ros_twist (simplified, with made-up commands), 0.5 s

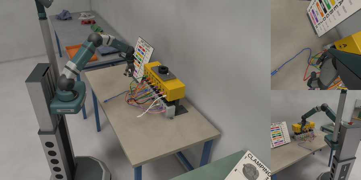R 446 385 1040, -38 -43 -82, 55 61 -57, 18, tips 17 24 106, 17 70 108, 6 44 75. Base. Camera 516 -1315 2060, 0 83 -56, 100 0 -1

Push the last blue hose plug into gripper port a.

twist: {linear: {x: -0.145, y: -0.050, z: -0.097}, angular: {x: -0.52, y: 0.20, z: -1.74}}
gripper: {position: 0.017}
thumb: {thumb_x: 0.000, thumb_y: 0.000, thumb_z: 0.000}
index: {index_x: 0.000, index_y: 0.000, index_z: 0.000}
middle: {middle_x: 0.000, middle_y: 0.000, middle_z: 0.000}
cmd_vel: {linear: {x: 0.000, y: 0.000}, angular: {z: 0.000}}
